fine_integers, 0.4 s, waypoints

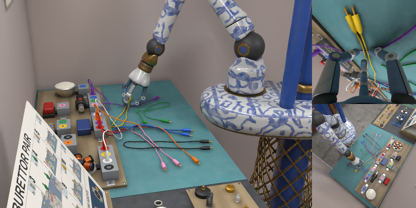R 522 -48 845, 45 15 -88, -67 71 -22, 26, tips 0 -21 146, 18 10 146, -18 10 146. Base. Camera 351 1390 1476, 4 -91 -41, -100 -4 1
52201,-4778,84469,-10397,24437,-574,2583,0,-2085,14643,1822,997,14625,-1833,1050,14641,0,0,0

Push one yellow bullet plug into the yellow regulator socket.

51961,-5855,85860,-8920,26259,-1770,1551,0,-1853,14525,1489,799,14514,-1504,834,14527,-2,1,3
